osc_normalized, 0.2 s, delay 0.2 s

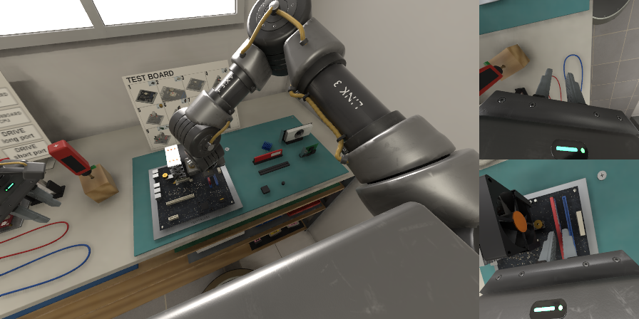R 511 -42 72, 46 2 -89, 2 -100 -1, 14. L 430 331 188, 0 0 -100, -93 37 0, 27. Base. Head -20 51. Camera 122 -26 571, 59 -22 -77, -35 -94 0

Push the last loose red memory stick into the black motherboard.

[0.008, -0.263, -0.017, 0.024, 0.120, -0.392, 0.52, 0.000, 0.000, 0.000, 0.000, 0.000, 0.000, 0.50, 0.000, 0.000, 0.000, 0.000, 0.000]
